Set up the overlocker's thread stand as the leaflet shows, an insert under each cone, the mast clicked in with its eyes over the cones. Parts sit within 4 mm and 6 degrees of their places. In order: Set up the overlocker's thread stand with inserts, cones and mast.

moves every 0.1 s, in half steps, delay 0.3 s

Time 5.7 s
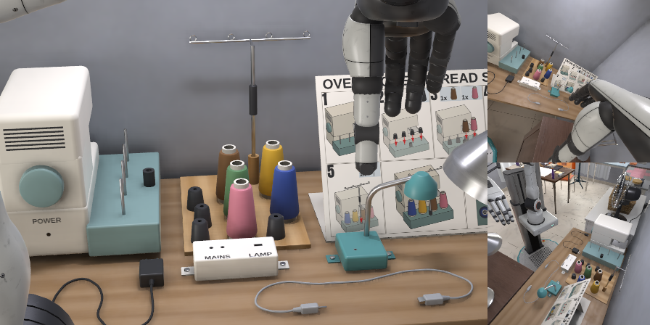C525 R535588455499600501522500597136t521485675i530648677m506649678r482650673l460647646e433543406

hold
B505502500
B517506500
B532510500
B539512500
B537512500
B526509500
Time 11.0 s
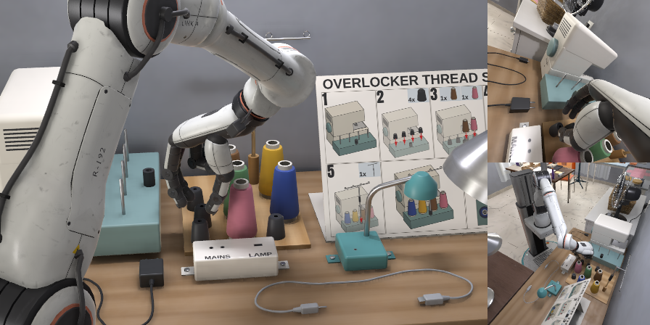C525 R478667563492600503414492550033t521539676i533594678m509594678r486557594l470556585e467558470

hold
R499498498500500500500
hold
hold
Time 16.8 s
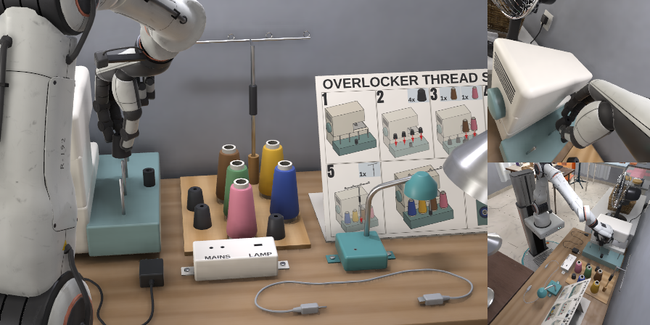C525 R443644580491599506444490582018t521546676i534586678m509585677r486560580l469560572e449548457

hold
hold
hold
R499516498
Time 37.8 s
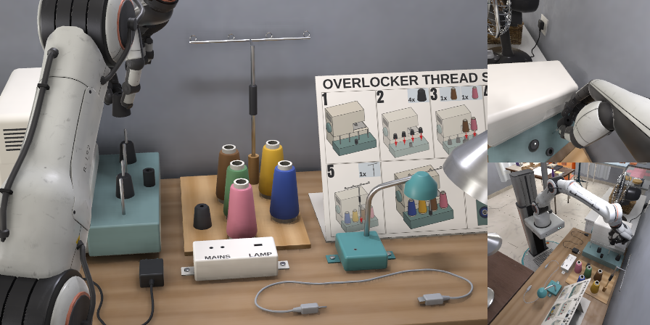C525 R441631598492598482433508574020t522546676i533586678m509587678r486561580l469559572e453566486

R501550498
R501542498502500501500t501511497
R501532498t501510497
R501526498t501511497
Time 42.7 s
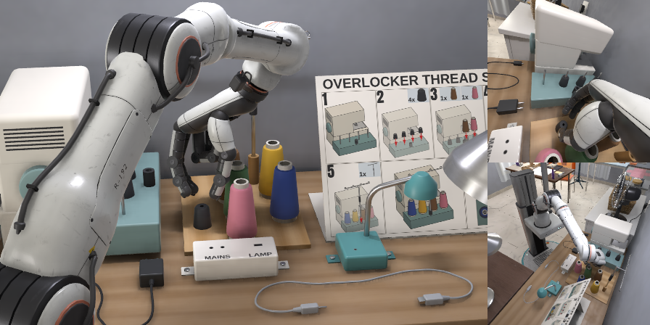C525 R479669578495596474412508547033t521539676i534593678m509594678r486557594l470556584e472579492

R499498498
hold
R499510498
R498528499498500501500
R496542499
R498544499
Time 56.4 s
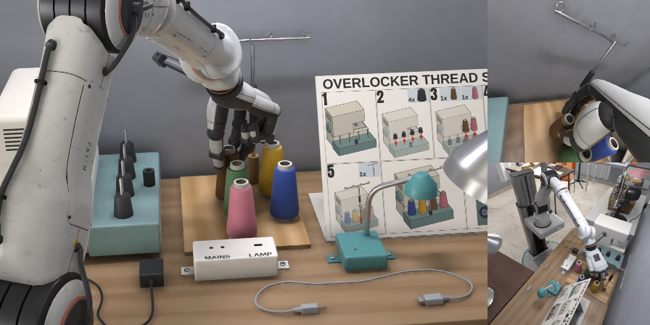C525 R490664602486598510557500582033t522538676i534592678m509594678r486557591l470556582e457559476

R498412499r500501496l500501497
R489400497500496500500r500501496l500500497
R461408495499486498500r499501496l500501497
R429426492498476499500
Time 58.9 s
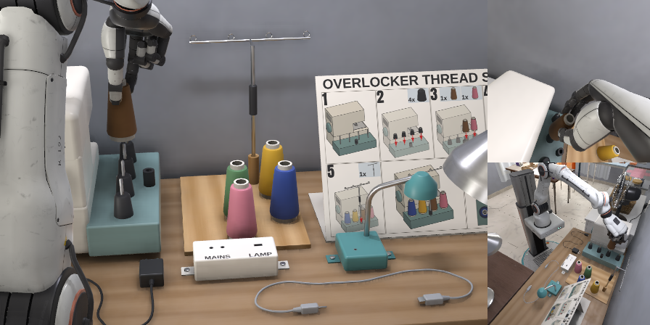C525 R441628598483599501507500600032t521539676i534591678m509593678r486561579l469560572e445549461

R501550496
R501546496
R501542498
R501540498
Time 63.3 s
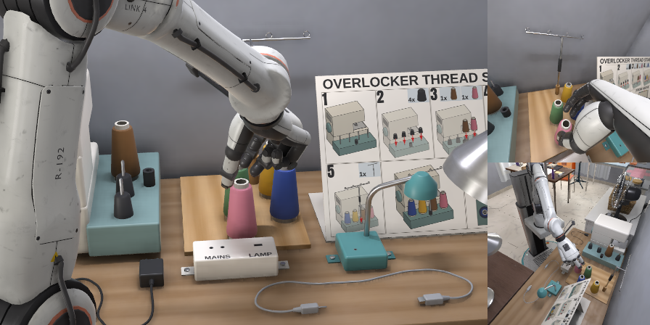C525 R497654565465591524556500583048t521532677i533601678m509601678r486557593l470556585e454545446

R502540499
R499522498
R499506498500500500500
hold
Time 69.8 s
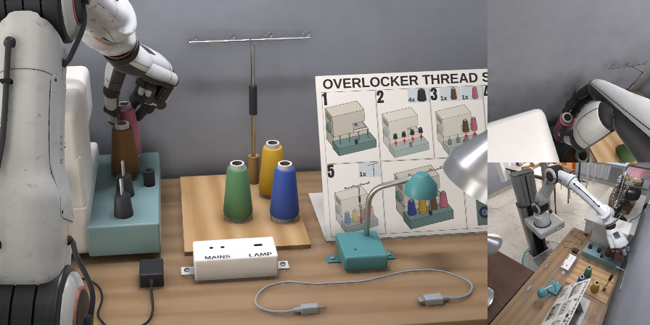C525 R440648615470593523563501577032t521539677i533593678m508593678r486561579l469559572e442556474

Rt501512497i499495499m500495499
Rt500504499i500498499m500498499
R501498498t500499500i500501500m500501500
Rt500499500i500501500m500501500
Rt500498500i500502500m500502500
Rt500498500i500502500m500503500
Rt500494500i500506500m500506500r500499502l500499502
Rt500499500i500501500m500501500r500500505
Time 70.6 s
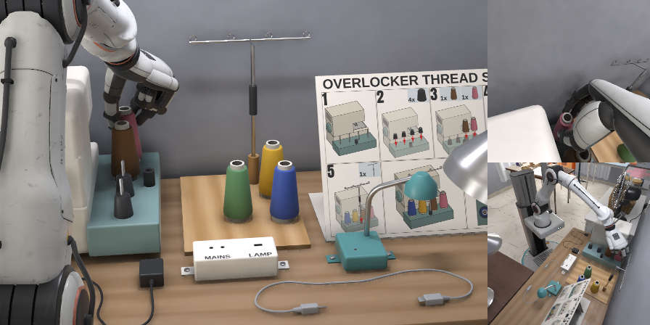C525 R441649615470593523563501577036t521537677i533594678m508595678r486561579l469559572e442556474

R501482498t500495500i500506500m500505500r500499506l501497507
R501456498r500495507l501499505
R501426498501504498500r500496506l502497505
R499404496500508494500r500498506l501498504
R505394496500508492500r500501505l501498504
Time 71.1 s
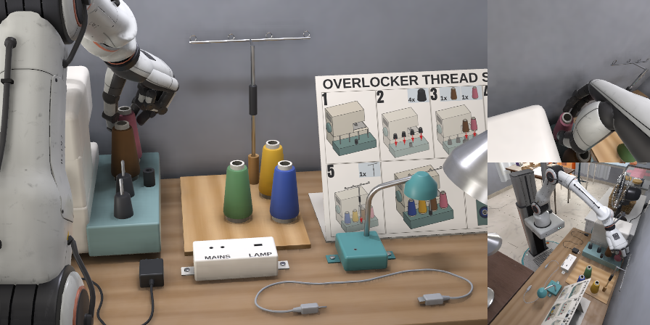C525 R440648615470593523563501577043t521534677i534598678m508599678r486561584l469557575e442556474

R519396494500508492500r500500503
R546410493500510492500r500500502l500501502
R568426490500510492500
R588442486500508494500l500501501
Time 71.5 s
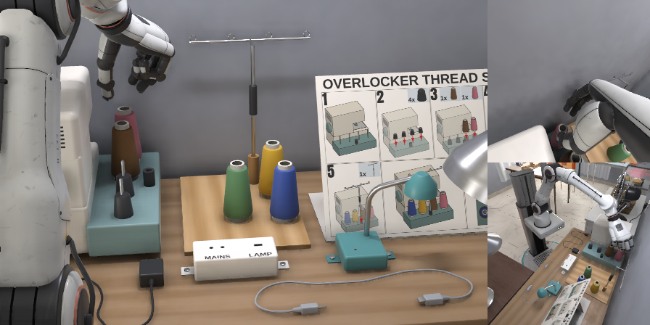C525 R441630615474593525567498574051t521530677i534602678m508602678r486557592l470554582e441553469

R595460484500508494500
R602472484500510492500
R604480486500510492500
R602484484500510492500
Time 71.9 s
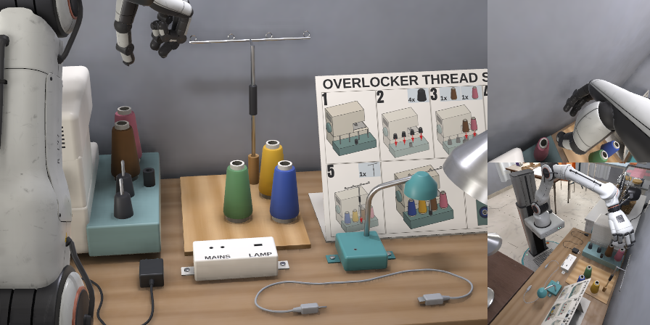C525 R454614614481595526571495570051t521530677i534602678m508602678r486557594l470555584e443552467

R604486484502510491500
R604490484502510491500
R604494484499510490500
R598510486499510490500
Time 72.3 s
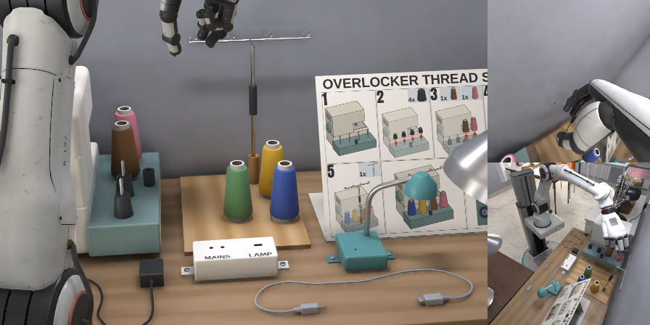C525 R477609611488596527576491565051t521530677i534602678m508602678r486557594l470555584e447552466

R594530487502510491500
R572560489502510491500
R543582491502510491500
R518598497501510489500
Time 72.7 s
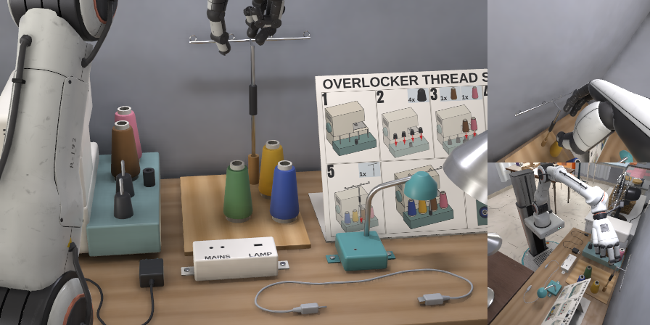C525 R500609608496596528579486559051t521530677i534602678m508602678r486557594l470555584e452552467

R504606499501510489500
R496606499502510491500
R493608498500510492500
R494592500500508492500
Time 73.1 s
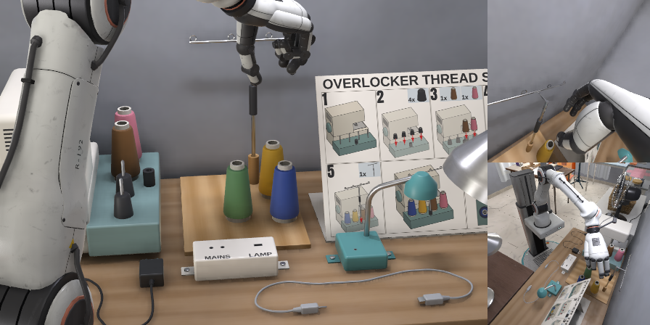C525 R512628607505596528583481553051t521530677i534602678m508602678r486557594l470555584e454555470

R496568499500506494500
R497544497
R499528496501502498500
R499512498
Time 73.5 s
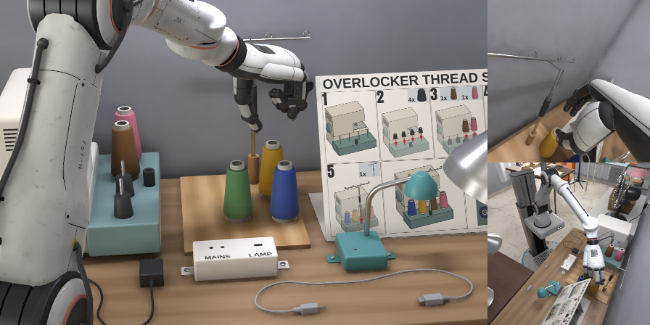C525 R511647607511595528585476548051t521530677i534602678m508602678r486557594l470555584e454558475

R499506498500502500500
R499502498
hold
hold
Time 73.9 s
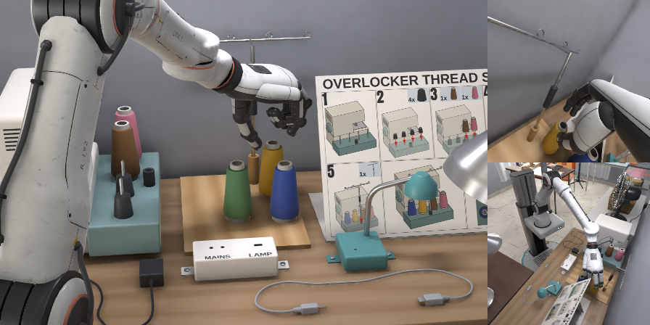C525 R511654607514595528585474546051t521530677i534602678m508602678r486557594l470555584e454559478

R501502498
R499520498
R499540498
R499546498
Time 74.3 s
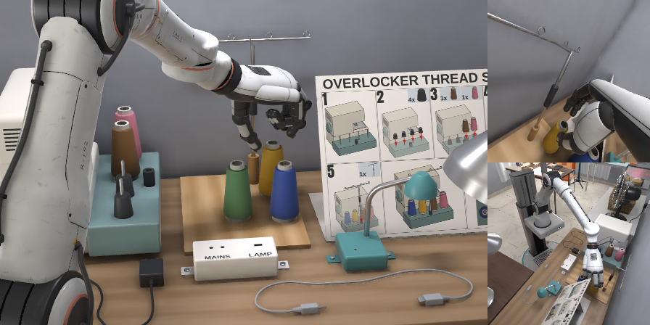C525 R511655607514595528585475545051t521530677i534602678m508602678r486557594l470555584e454560478

R499540498
R499524498
hold
hold
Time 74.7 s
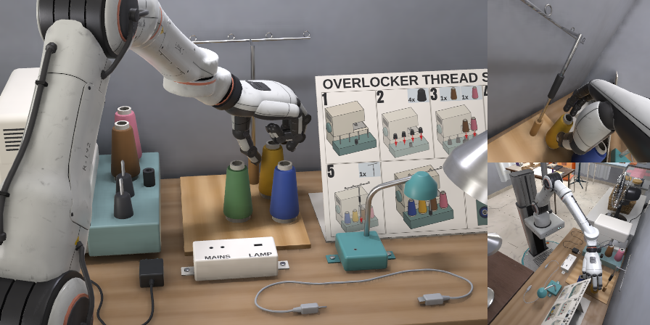C525 R511663607513595527585475546051t521530677i534602678m508602678r486557594l470555584e455562481

hold
Rt500506500i500496500m501495500
hold
Rm500495500
Rt500505500i500496500m500495500
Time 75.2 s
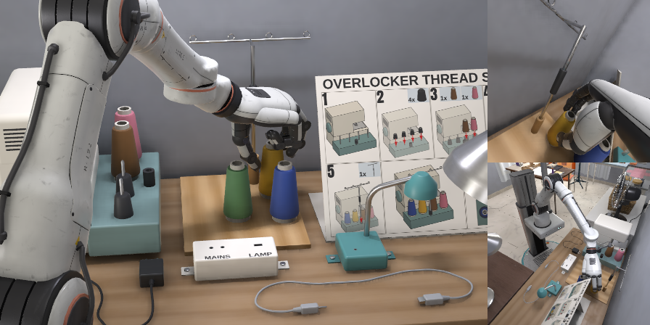C525 R511665607514595528585475545051t521530677i534602678m508602678r486557594l470555584e455563482

Ri500496500m500495500
Rt500500499i500496500m500495500
Rt500503499i499500500m500499499
Rt501509498i500498500m500497499r500501497l501501498
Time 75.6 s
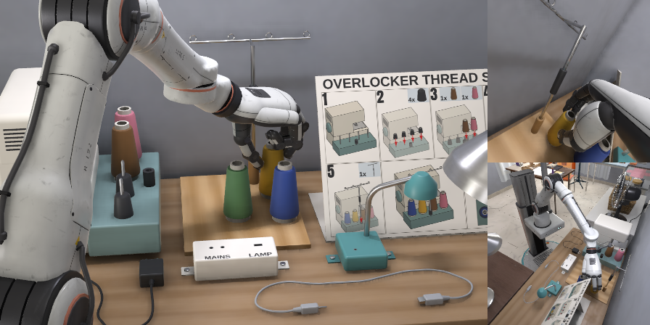C525 R511665607514595528585475545038t521537677i534597678m509596678r486557594l470555584e455563482

Rt501516497i499496499m500496498r500500496l501501496
Rt501516497i500494499m499494498r500500496
R499484498i499493498m499492497r500500496l501501496
R501458498r500500496l501501497
R499428498i499493498r500500496l500501497
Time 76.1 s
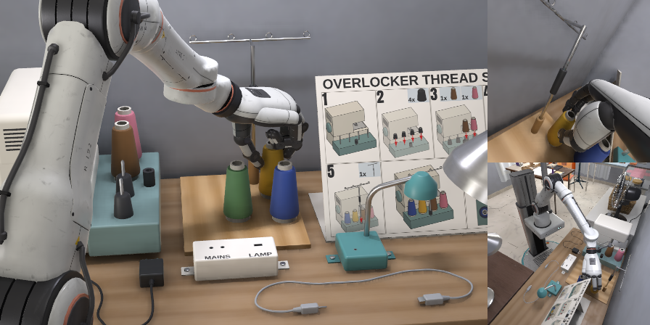C525 R511665607514595528585475545036t522538676i534596678m509595678r486557591l470556582e455563482

R499408498498500501500t500515497r500501496l500500497
R494406495492496502500t500515496r499501496l500501497
R490420495483492507500
R483436492478488511500r499501497l500501497
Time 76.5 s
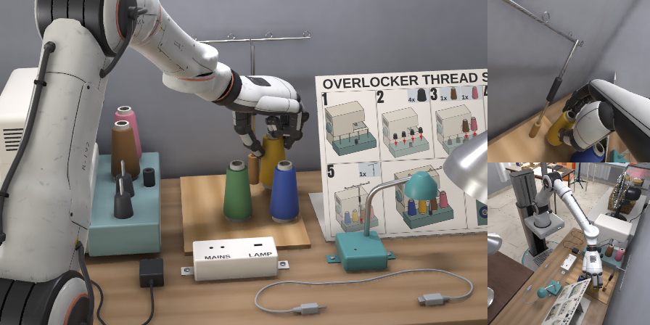C525 R511658607514595528585474545034t522539677i533595678m508594677r486557586l470557578e454560479

R467444489477482513500
R453448481479476514500
R441456476482472516500r500502498l500501499
R438466473486470517500
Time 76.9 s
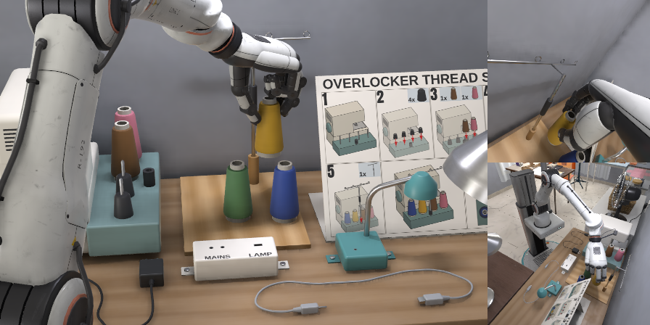C525 R508641606508598518584483552034t521539677i533595677m508594677r486558582l469558574e454558475

R433476472491468517500
R433484470494466516500
R430486469498464513500
R432488466501466512500
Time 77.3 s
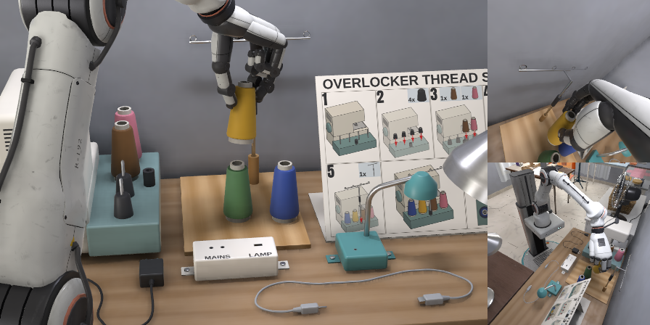C525 R496632601496600505572499569034t521539677i533595677m508594677r486560580l469559573e453555471

R430490467505466511500
R430492467507466510500
R429492465511468509500
R428492463516468506500
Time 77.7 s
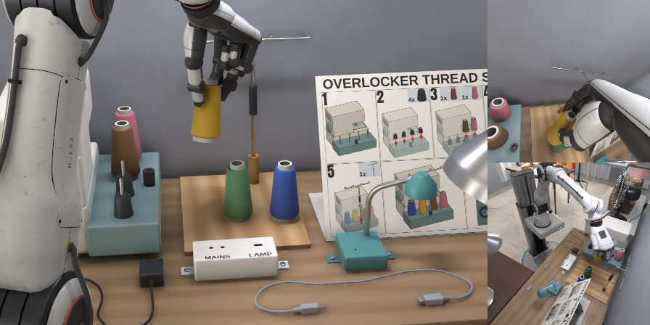C525 R480629594486599501552506585034t521539677i533595677m508594677r486560580l469560572e451550463

R428492463520470503500
R428494463521472502500
R431500464523474499500
R435504465522478496500
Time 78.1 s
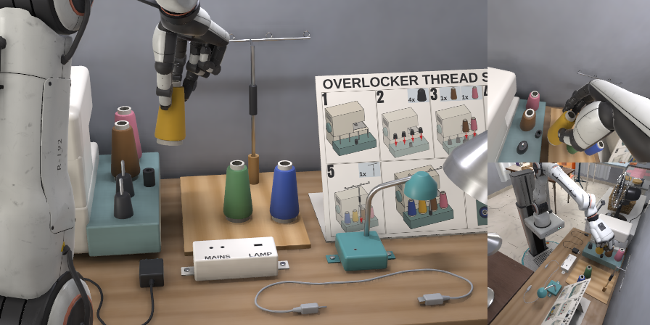C525 R464627588481598506529500596034t521539677i534595677m508594677r486560580l469560572e447546452

R450508471517486495500
R465510479512490499500
R480510487508494500500
R491508490504496499500
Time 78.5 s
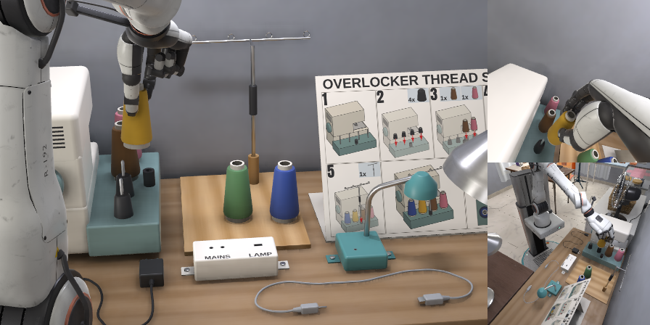C525 R449626581482597518510483598034t521539677i533595677m508594677r486560580l469560572e444543439

R494508493502498499500
R497504497502498501500
R499502498
R501500498
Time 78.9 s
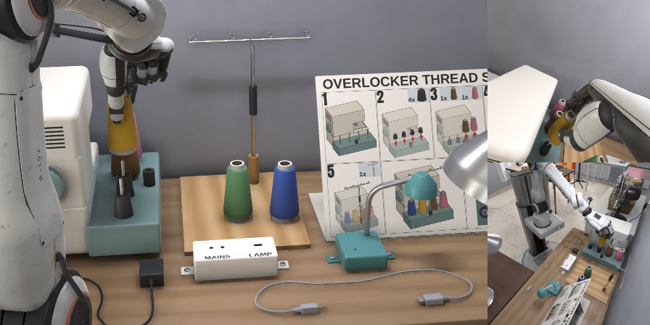C525 R444628579483596524504476597034t521539677i533595677m508594677r486560580l469560572e442543434

hold
hold
hold
R501518496
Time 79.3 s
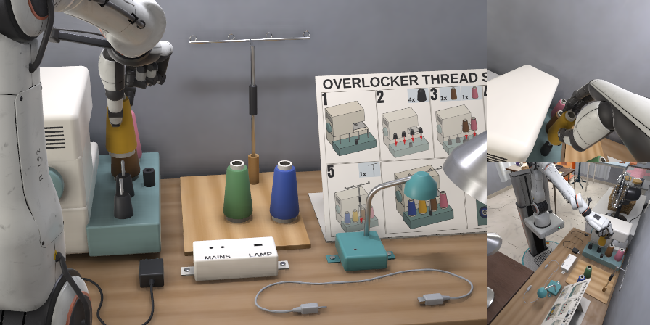C525 R444629579483595525503475597034t521539677i533595677m508594677r486560580l469560572e442543434

R502538493
R500552494
R501554498
R501552498
R501546498
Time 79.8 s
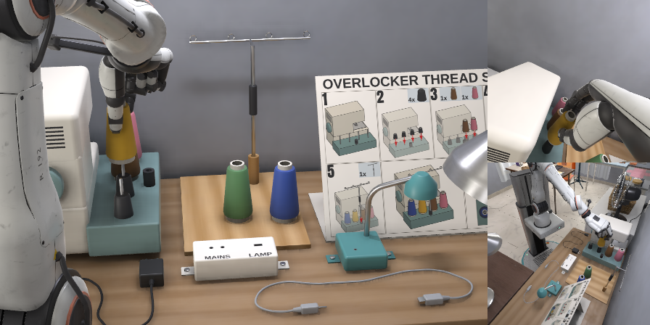C525 R444633578483595525503475597034t521539677i533595677m508594677r486560580l469560572e443543435

R501544498
R501540498t499515497m501493499r500501499
R501522498
R501504498
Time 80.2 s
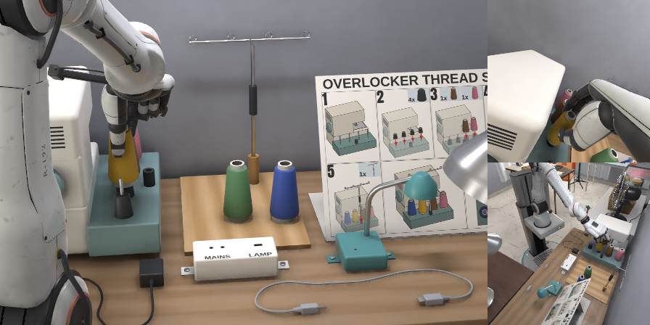C525 R444645578483595525503475597034t521539677i533595677m508594677r486560580l469560572e443543440

hold
hold
Rt500511497i499495499m500494498
R499500498t500504499i500498499m500498499
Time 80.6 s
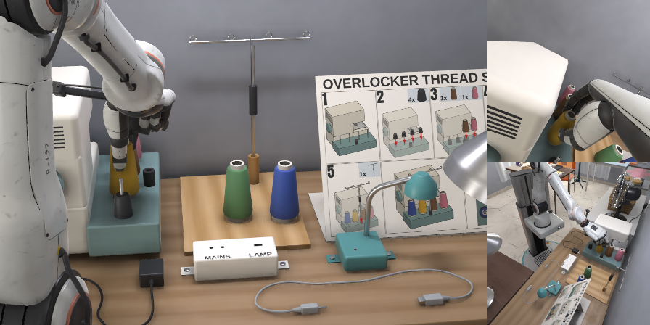C525 R444650578483595525503475597034t521539677i534595678m509595678r486561579l469560572e444544443

Rt500499500i500501500m500501500
Rt500499500
Rt500498500i500502500m500502500
Rt500498500i500502500m500502500
Rt500493500i500506500m500506500r500499502l500499502
Ri500507500m500506500r500496505l500500504
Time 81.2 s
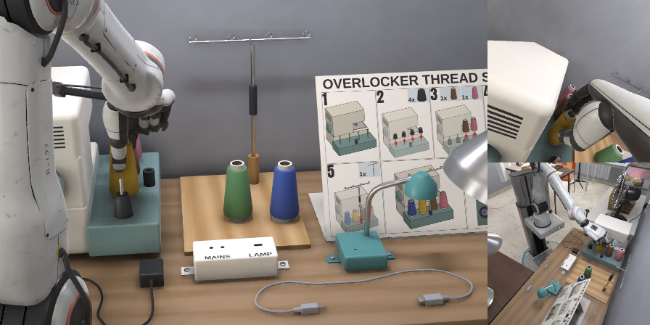C525 R444650578483595525503475597038t521537677i534597678m509596678r486561579l469560572e444544443

Rm500504500r500497509l500498505
R501490498r500499506l501497508
R502468499t500499500m500501500r500500504
R516454499501502498500i500498501r500500503l501500504
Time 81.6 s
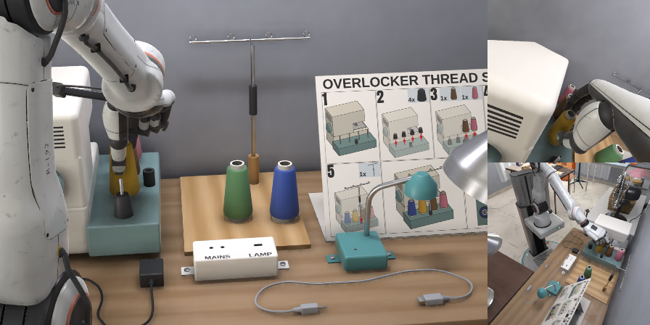C525 R444650578483595525503475597050t521531677i534604678m509602678r486558583l468559575e444544443

R552464501503506495500r500500503l501500502
R585484504502508493500r500500503l501500502
R600502506502510493500r500500503
R601512503502512493500r500500503l500499502
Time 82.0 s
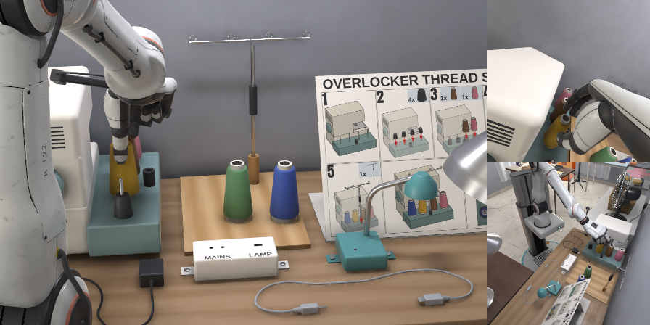C525 R446644578484595526504474597052t521530677i534604678m509603678r486557589l469556582e444543440

R601518503503512491500
R600518506503512491500
R602522505503512491500
R602520505503512491500
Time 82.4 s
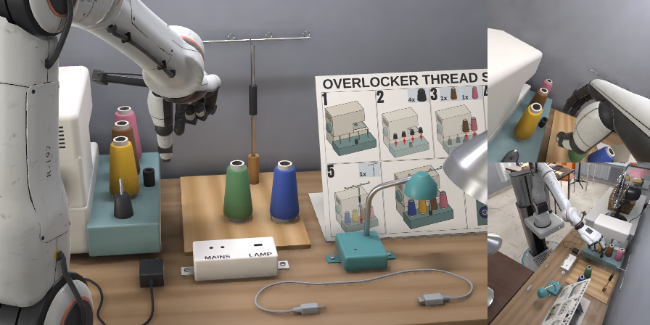C525 R468645579491595529510472596052t521530677i534603679m509604678r486557593l470556584e446544442

R602518505503512491500
R597518505503510491500
R595518505503510491500
R591516504504512493500
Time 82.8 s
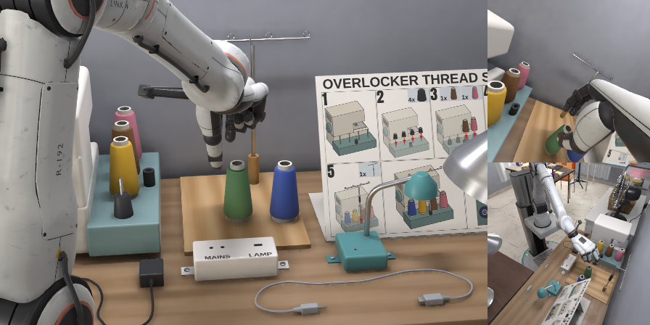C525 R490650581499595531516470594052t521530677i534603679m509604678r486557594l469555585e451546449

R568510503502510493500
R544504501
R525500501503504495500
R513500500
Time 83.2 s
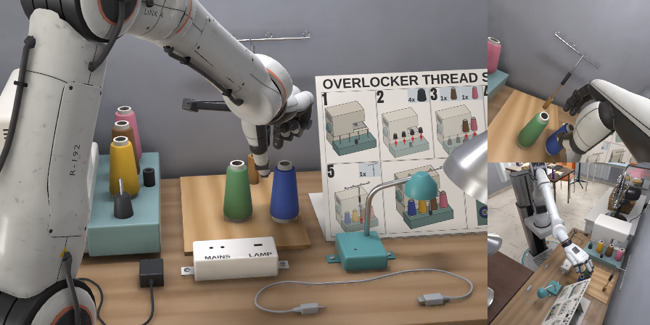C525 R511654582505594533522467592052t521530677i534603679m509604678r486557594l469555585e458549455

R506500498
hold
hold
hold
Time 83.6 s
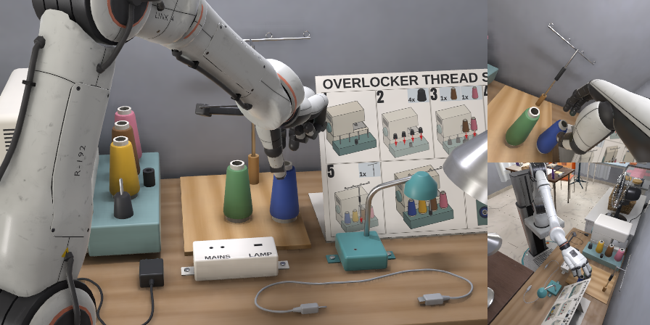C525 R516655583508594533523466591052t521530677i534603679m509604678r486557594l469555585e461550457

hold
hold
hold
R498498501
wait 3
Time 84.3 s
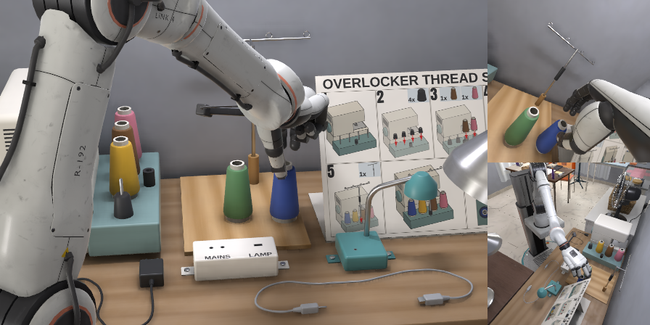C525 R516655583509594533523466591052t521530677i534603679m509604678r486557594l469555585e461550457

R499518498
R499538498
R499548498
R499540498
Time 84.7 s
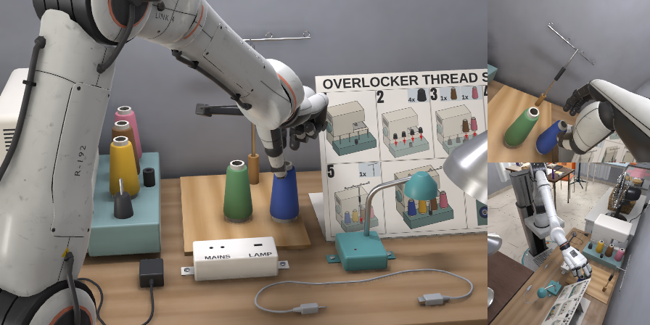C525 R516655583509594533523465591052t521530677i534603679m509604678r486557594l469555585e461550457

R499522498
hold
hold
R499498498
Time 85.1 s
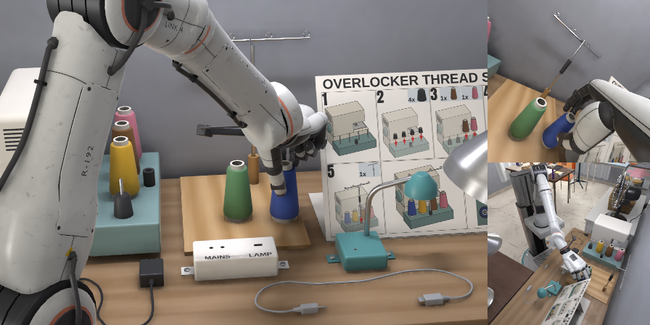C525 R516665583508594533523466591052t521530677i534603679m509604678r486557594l469555585e464553462

Rt500503500i500495500m500496500
Rt500506500i500493500m500494500
Ri500493500m500494500
Rt500505500i500493500m500494500
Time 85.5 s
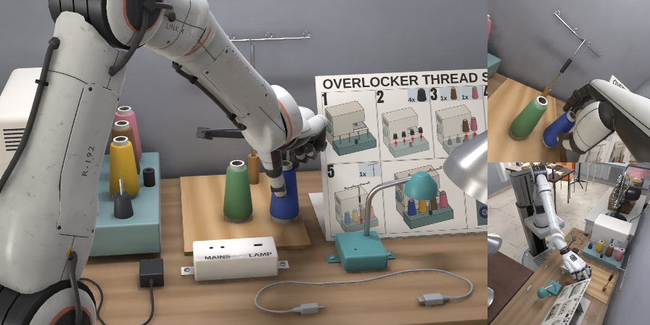C525 R516665583509594533523466591052t521530677i534603679m509604678r486557594l469555585e464553462

Rt500505500i500493500m500494500
Rt500500499i499498499m500494499
Rt500504499i499497499m499498499l501500499
Rt501511497i499495498m499497498r500500497l501501497
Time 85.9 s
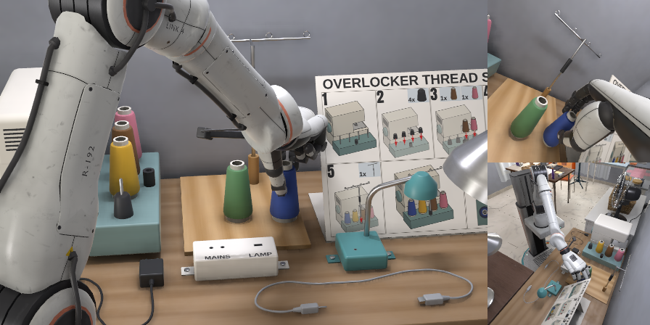C525 R516665583509594533523466591038t521535677i534594679m509596679r486557594l469555585e464553462

Rt502518496i499492498m499495497r500500496l501501496
Rr500500496
R499492498t501516497m500494498r500500496l501501496
R499470498500496500500t501515497r500500496
